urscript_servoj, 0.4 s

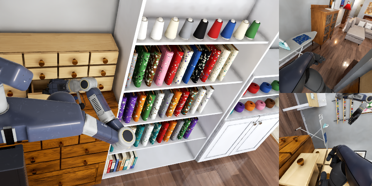R joints 102 68 -73 130 116 -65 -86, 379 -205 1278, 67 18 -73, -12 98 13, 20, tips 17 23 106, 17 71 108, 6 44 74, -10 40 66, -21 39 60. L joints 91 84 -23 109 91 -106 77, 383 384 1473, 45 -52 -73, -68 -72 9, 96, tips 15 12 123, 21 -106 124, 4 -106 125, -13 -107 122, -28 -104 102. Torso joints 787. Camera -612 -112 2270, 63 -38 -68, -32 -92 21
servoj([1.7783, 1.1917, -1.2818, 2.2639, 2.0198, -1.1300, -1.5096]) # right
rq_move(203) # right
set_thumb([0.017, 0.023, 0.106]) # right
set_index([0.017, 0.071, 0.108]) # right
set_middle([0.006, 0.044, 0.074]) # right
set_ring([-0.010, 0.040, 0.066]) # right
set_little([-0.021, 0.039, 0.060]) # right
servoj([1.5808, 1.4733, -0.4009, 1.9081, 1.5878, -1.8497, 1.3431]) # left
rq_move(0) # left
set_thumb([0.015, 0.012, 0.123]) # left
set_index([0.021, -0.106, 0.124]) # left
set_middle([0.004, -0.106, 0.125]) # left
set_ring([-0.013, -0.107, 0.122]) # left
set_little([-0.028, -0.104, 0.102]) # left
set_torso([0.787])

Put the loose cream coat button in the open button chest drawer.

servoj([1.7850, 1.1906, -1.2795, 2.2662, 2.0242, -1.1353, -1.5111]) # right
set_thumb([0.016, 0.023, 0.107]) # right
set_index([0.016, 0.071, 0.108]) # right
set_ring([-0.010, 0.040, 0.065]) # right
servoj([1.5825, 1.4731, -0.3988, 1.9094, 1.5896, -1.8508, 1.3433]) # left
